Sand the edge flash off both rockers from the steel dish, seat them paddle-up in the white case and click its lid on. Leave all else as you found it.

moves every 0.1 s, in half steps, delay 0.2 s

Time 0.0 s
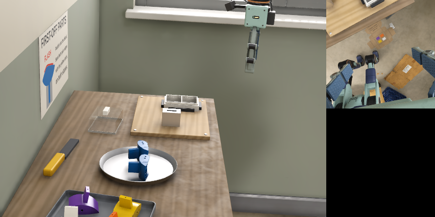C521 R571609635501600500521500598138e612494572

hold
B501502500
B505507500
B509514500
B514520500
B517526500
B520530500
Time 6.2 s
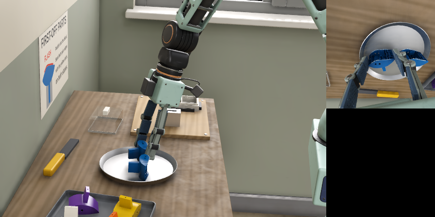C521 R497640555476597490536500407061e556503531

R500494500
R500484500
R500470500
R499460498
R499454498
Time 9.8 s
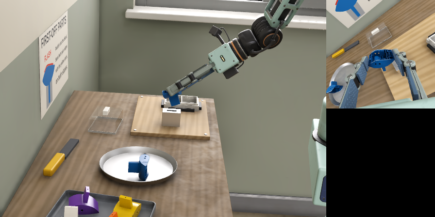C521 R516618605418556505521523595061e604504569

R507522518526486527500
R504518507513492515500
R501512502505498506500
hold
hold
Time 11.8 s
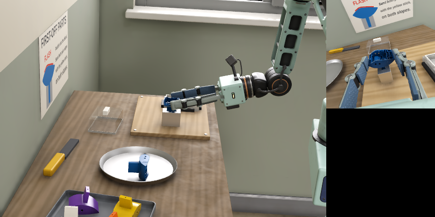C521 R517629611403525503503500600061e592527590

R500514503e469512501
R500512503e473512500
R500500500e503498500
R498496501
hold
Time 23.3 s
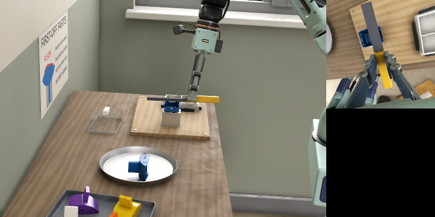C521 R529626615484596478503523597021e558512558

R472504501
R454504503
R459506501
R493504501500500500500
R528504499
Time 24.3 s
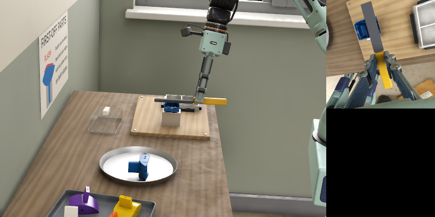C521 R534627615483596478503523597021e561511559

R460504500
R492502499500500497500
R527502498
R546502497
R541502499
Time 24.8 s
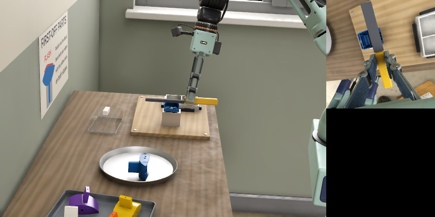C521 R527627615484596478503523597021e558513559

R508502501
R474504501
R455504500500498497500
R459504499
R490504498
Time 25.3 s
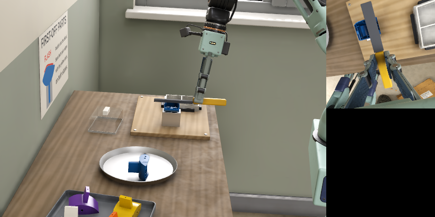C521 R532627615484596478503523597021e560512560

R526502496500500497500
R546502497
R543502497
R509502498
R473504497
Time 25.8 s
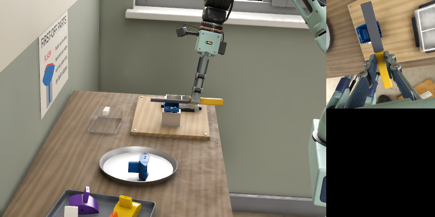C521 R532627615484596478503523597021e560512559

R455504497
R459504496
R490502495500500497500
R525502492
R545502490
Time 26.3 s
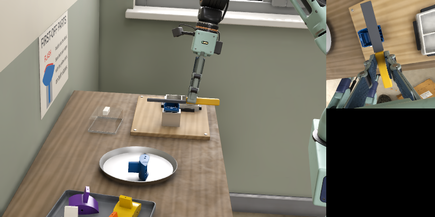C521 R527627615485596478503523597021e558513559

R543502492
R510502494
R475504495
R454504495
R458504494
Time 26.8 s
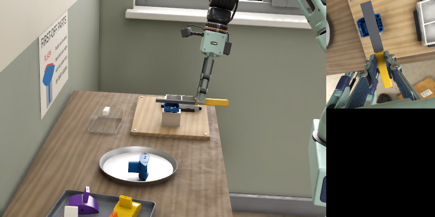C521 R534627613485596478503523597021e561510558

R492504494
R527502495499498496500
R547502496
R541502496
R509502498
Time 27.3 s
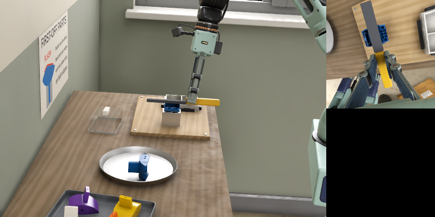C521 R529626612486596478503523597021e560511557

R473502500
R453504498
R456504496
R473506497
R490506498
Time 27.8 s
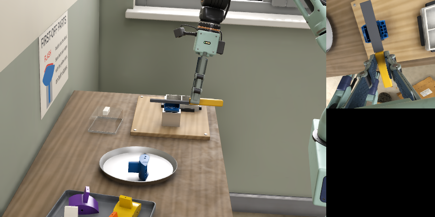C521 R529626612487597477503523597021e559511557

hold
hold
R506504495504500499500
R523502490510500499500
R541500486514500498500
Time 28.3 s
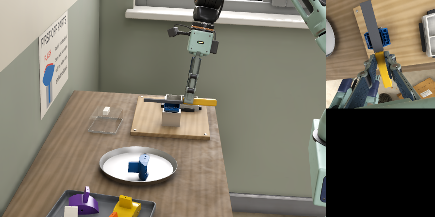C521 R526626611487597478503523597021e558512557

R548500488516500497500
R526502490516500497500
R488504492513500497500
R462504493513500497500
R452506494513500497500
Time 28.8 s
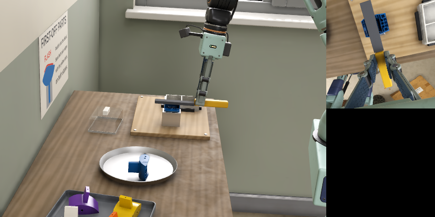C521 R533626609487599492503509600021e564504549

R473506494513500497500
R509504495511500498500
R536502493511500498500
R547500493511500498500
R526502493513500497500
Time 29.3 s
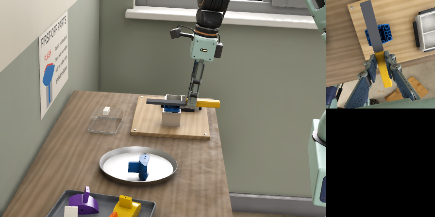C521 R529626607488599504503496600021e563502542

R488504495519500497500
R461506494521500497500
R451506492523500496500
R474506491521502497500
R512504492517502498500
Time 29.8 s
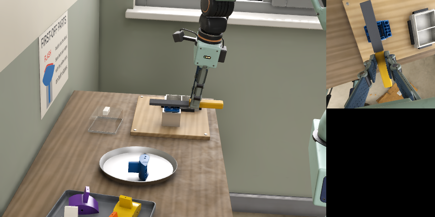C521 R528626605489597520503480598021e565498535

R539502493513500497500
R544500493513500497500
R522502494509502498500
R487504498504502499500
R462506502502500499500
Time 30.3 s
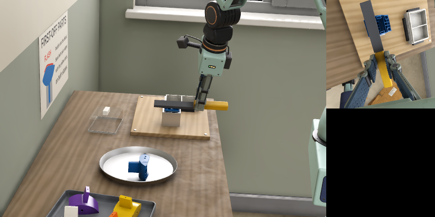C521 R533627603490593534503466594021e566496526

R453506501
hold
R510504499
R538502498
R548500498
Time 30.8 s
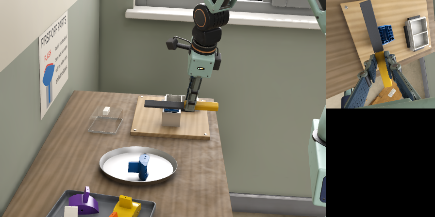C521 R526628603490593536503464593021e560499524

R527500500
R489504502
R462508502
R453508504
R463508503
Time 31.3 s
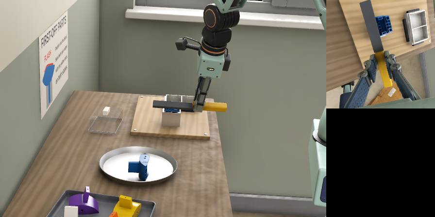C521 R531628603490593536503464593021e564497525

R481508503
hold
hold
R498502504
R498494507497500500500
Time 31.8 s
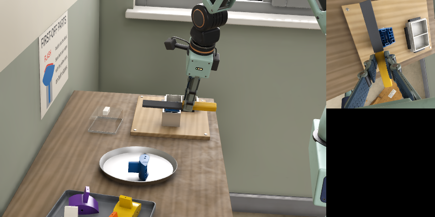C521 R525628603490593536503464593021e560499524

R497484518491500505500
R497476530488498513500
R493478546482496521500e546490568
R492484555478496527500e536500578
R489488560477494531500e527510583
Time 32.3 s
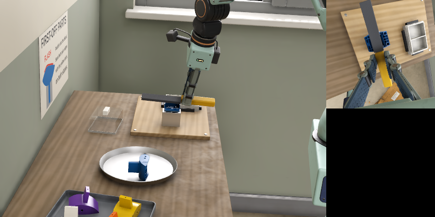C521 R524624607484594529504471596021e564498530

R485488568474494534500
R485490574473494536500
R489494560481494530500
R495496536489496520500
R496496514495498510500
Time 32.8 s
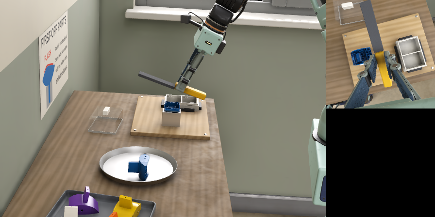C521 R520621625457590505504496600021e571502554

R498500504497500503500
hold
hold
R503512497501500492500
R503528495500500482500
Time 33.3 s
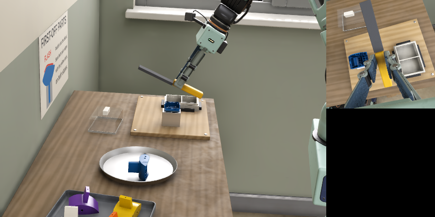C521 R520620628451587501503501600021e573506561

R505550490499500469500
R509564489500500457500
R511568491500500457500
R509562492500500463500
R506550495500500476500
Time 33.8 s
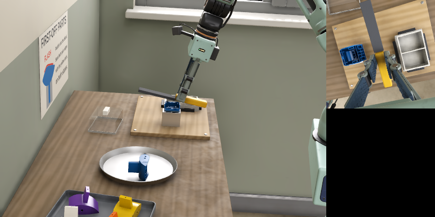C521 R521632627475597500503501600021e562510560

R503534497502500487500
R503520500
R500512500
hold
hold
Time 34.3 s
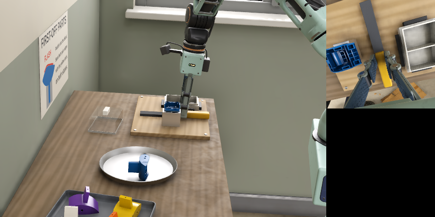C521 R523642626490600501503499600021e551519559

R500504500499500498521
hold
hold
hold
hold
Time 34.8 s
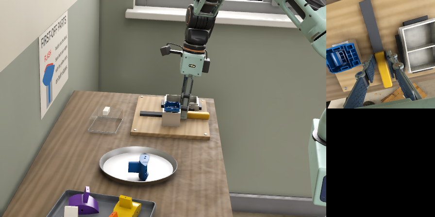C521 R523643626490600500503500600034e551519560

hold
R500496500
R500486500
R499470498
R500446497500500503500
R502426496501500507540
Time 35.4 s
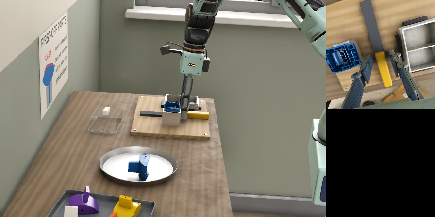C521 R523642626491600500503500600042e551519559

R503418492502500517540
R507424486501500531540
R510444478500500548532
R513464473500500561500e606454506
R516480467501500568500e596474519
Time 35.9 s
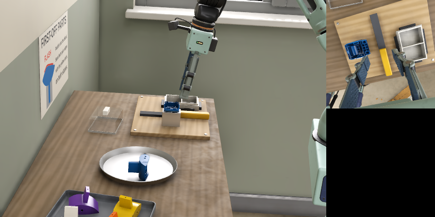C521 R523623624477597501503499600066e563506554

R515494466501500568500
R515512468502500570500
R515526471503500567500
R514536477502502557500
R510542481503502546500
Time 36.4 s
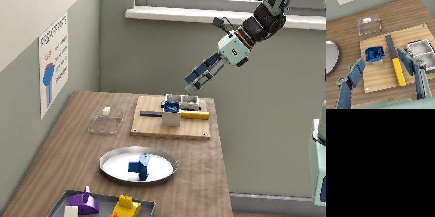C521 R527619614425566502502500600085e586502562

R505536488501500528500
R505526493499500514500
R502512496500500506500
R500504497
hold
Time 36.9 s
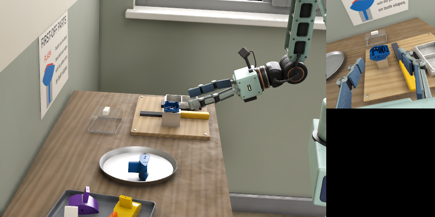C521 R529627610406535504504500600085e593518584

hold
R492502499500500500489
R482506497500502497500
R472510498
R465512496500504497500
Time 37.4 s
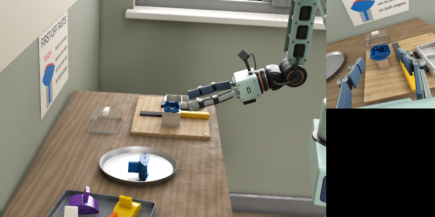C521 R528628610406534504504500600080e593519584

R462514499
R465512499
R477510501
R486506502500502500460
R493502501500502500460
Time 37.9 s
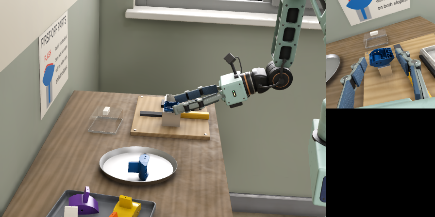C521 R519631610407536506506500600074e587521584

R496500498500500500460
R500500500500500500460
R500500500500500500490
R500500500500500500490
R499498498500500500490
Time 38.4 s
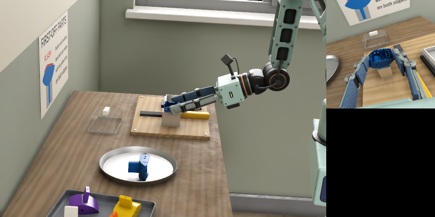C521 R517632610407536507507500600061e586521585

R499494498
R499486498
R499476498
R496470498500500497500
R486468499499500487500
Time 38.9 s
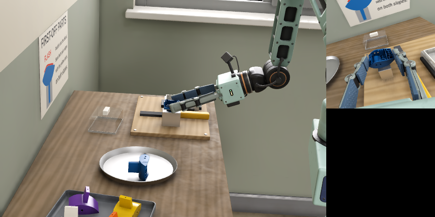C521 R517630610407536507507500600061e586520583

R470470499497500479500
R448478501497500463500
R433488503495500449500
R435490504497500447500
R440490507498502452500
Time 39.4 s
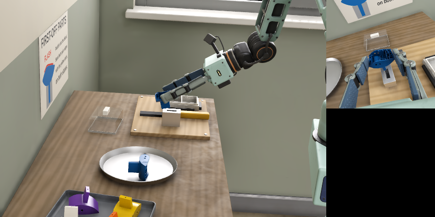C521 R509623609418557505507500600061e583508569

R440492507497504454500e426498442
R443496505497502454500e408514443
R446500502497502454500e401528451
R453506501496502450500e401546462
R465520499495502443500
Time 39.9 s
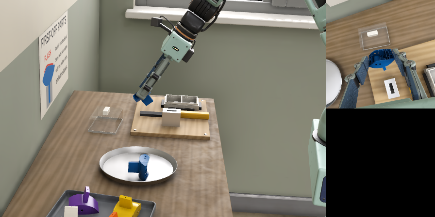C521 R493621611452587503507500600061e565504552

R479532500497502436500
R492540499497502433500
R499544498496502437500
R503546497495500446500
R504542499496500456500
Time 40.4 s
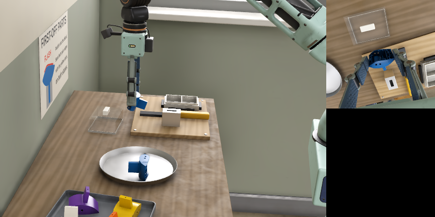C521 R486628611508600501508498600061e537526546

R504536499498502470500
R504530499497500484500
R503520500498500494500
R501512502
R500504500
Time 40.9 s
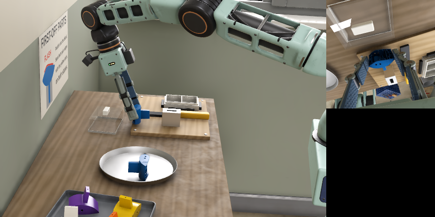C521 R487637611538592499508498600061e526556554

hold
hold
R502502499500500503500
R503502500501500504500
R503500500502498506500
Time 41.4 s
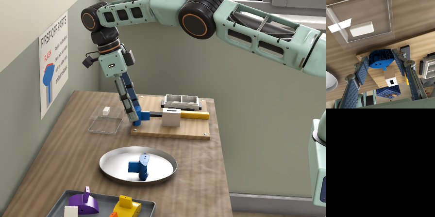C521 R487638611538593499508498600061e526557555

R504500502502498506500
R506500500502500506500
R503500500503500503515
R502500499501500502500
R500500500
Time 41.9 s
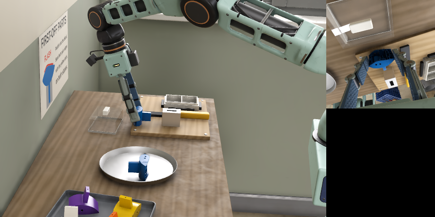C521 R488638611533595501508496600062e526550551

hold
R500498500
R498488501
R497474500
R496458493503508503500
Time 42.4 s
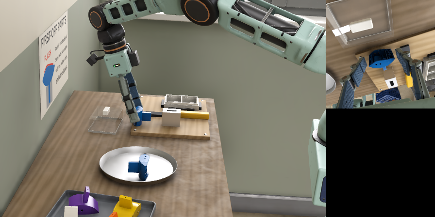C521 R488638611532595501508496600076e526549550

R496446483505518506497
R501446465508538509500
R507456447513560512500e511430440
R510468430517578517500e517420416
R513476417518592521500e528416407
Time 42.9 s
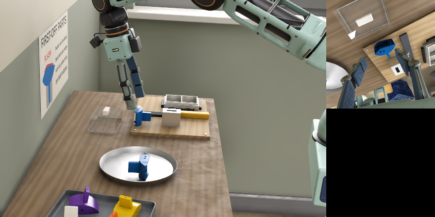C521 R488626605527596500529492595073e528539546

R516486415516596521500e533426410
R517494413513598521500e537436412
R519500415507600520500e538446416
R519502415501600520500
R519500415497600521500
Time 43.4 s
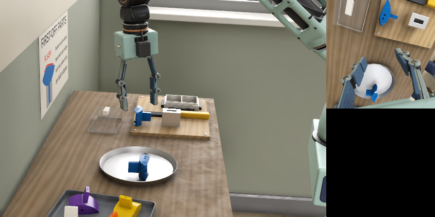C521 R492622582507600500593494537073e536518522

R517498413494598521500
R517496413490598519500
R516500415485596519500e552470441
R517508413479598518500e552476447
R517516416476596518500e553478457
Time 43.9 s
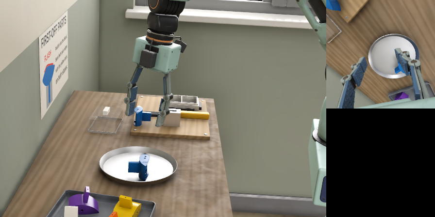C521 R497622559486599499584511446073e551506503

R515520423476586518500e549480468
R513520433478576517500
R510516451484556512500
R508512469490534506500
R504506486494516502500
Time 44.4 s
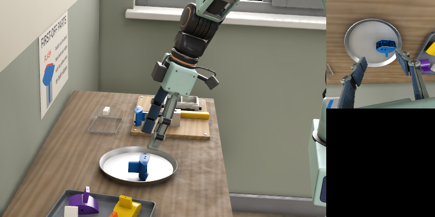C521 R501626538467595498516503401073e565500492

R500502494
hold
hold
R500506500499500498497
R500514500
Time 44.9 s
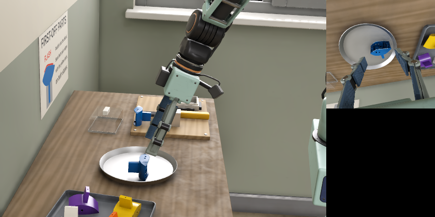C521 R502627535466594498505500400073e567499491

R500526500500498500500
R500534500
R497536500
R493536498
R492532499
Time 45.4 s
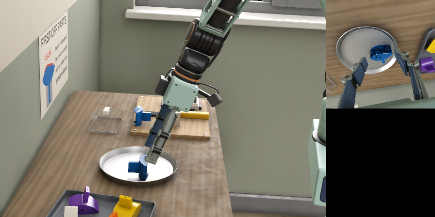C521 R501634535466594498506500400070e563501491

R492526499
R494518500e476518491
R496512498e485514492
hold
hold
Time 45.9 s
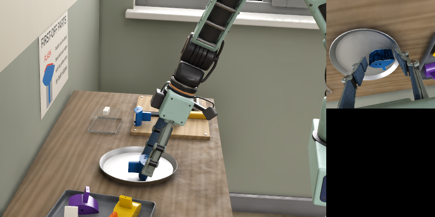C521 R499641534466594498506499400070e555506490

R500500500500500500460
R500500500499500498460
R500500500500500500460
R500500500500500500490
R500500500500500500490
